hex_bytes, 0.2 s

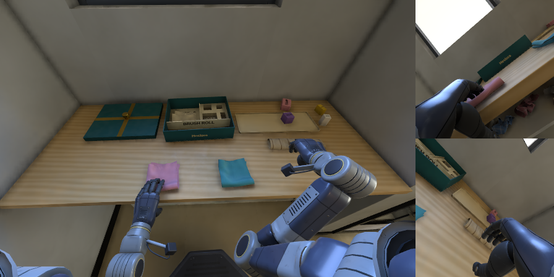R 316 466 325, 18 95 25, 1 -26 97, 50, tips 15 14 125, 21 79 125, 4 80 125, -13 79 122, -27 82 109. L -181 590 238, 2 77 64, -2 64 -77, 92, tips 15 7 125, 21 -101 125, 4 -100 126, -13 -101 122, -28 -100 105. Base. Camera 1415, 0 74 67, 100 0 0

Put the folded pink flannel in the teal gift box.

8008008008008008007958008008008008008008008008008008008008008008007FF80D8148008008000A8800800800800800800800800800800800800800800800800800800
